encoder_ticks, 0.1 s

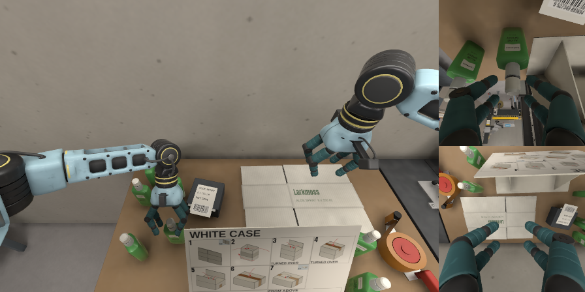R joints 90 67 -80 122 95 -98 -35, 403 -247 364, 0 0 -100, 0 100 0, 41, tips 19 -28 130, 19 28 131, -19 28 131, -19 -29 131. L joints 72 37 -100 93 -78 90 -36, 331 145 161, -57 2 -82, -3 -100 0, 44, tips 19 30 131, 19 -30 131, -19 -30 131, -19 29 131. Torso joints 904. Base. Head 0 49. Camera 133 -1 741, 66 0 -75, 0 -100 0
3076,2807,1135,3430,3131,929,1650,41,19,-28,130,19,28,131,-19,28,131,-19,-29,131,2862,2463,909,3110,1166,3070,1638,44,19,30,131,19,-30,131,-19,-30,131,-19,29,131,904,0,0,2048,2048,2602

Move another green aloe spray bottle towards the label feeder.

3076,2807,1135,3431,3131,929,1650,43,19,-30,131,19,30,131,-19,30,131,-19,-31,131,2897,2486,930,3150,1189,3103,1661,44,19,30,132,19,-30,131,-19,-30,131,-19,29,131,904,0,0,2048,2047,2602
